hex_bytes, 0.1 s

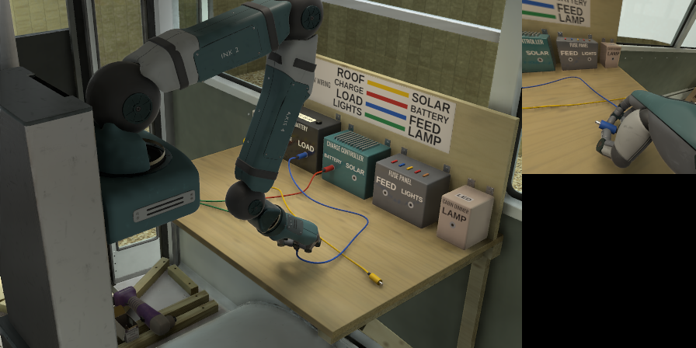R 84 772 1223, -3 85 52, 99 8 -7, 2, tips 19 34 106, 18 57 108, 6 45 63. Base. Camera 806, 0 44 90, 100 -1 0

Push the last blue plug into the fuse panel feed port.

8E087D83686584591CFFD7FD8177F58057ED7F5800800800800800800
